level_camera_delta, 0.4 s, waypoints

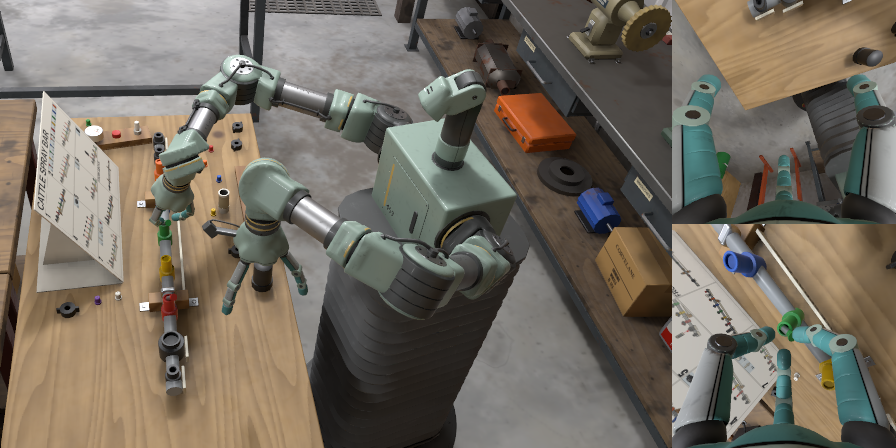R -258 1136 1125, -23 94 26, 47 34 -82, 24, tips 0 -20 146, 17 10 145, -17 10 146. L -21 941 782, 0 100 0, -39 0 92, 142, tips 0 82 147, 71 -41 147, -71 -41 147. Base. Camera 2154, 9 70 71, 99 -13 0

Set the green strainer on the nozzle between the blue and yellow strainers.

R511508490537466524504t500498501i502501501m498501501 L500500500500500500500 B500500500
